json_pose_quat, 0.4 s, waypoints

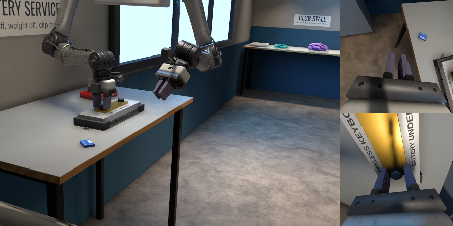R 334 14 69, 0 0 -100, 18 98 0, 36. L 493 302 179, 64 -31 -71, -44 -90 0, 12. Base. Camera 1587 646 442, -93 -26 -27, -29 96 5
{"right": {"position": [0.334, 0.014, 0.069], "rotation": [0.002, -0.092, -0.996, 0.002], "gripper": 0.036}, "left": {"position": [0.493, 0.302, 0.179], "rotation": [0.086, 0.899, -0.210, 0.374], "gripper": 0.012}, "base": [0.000, 0.000, 0.000]}

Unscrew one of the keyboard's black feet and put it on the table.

{"right": {"position": [0.334, 0.015, 0.069], "rotation": [-0.001, -0.546, -0.837, 0.001]}}
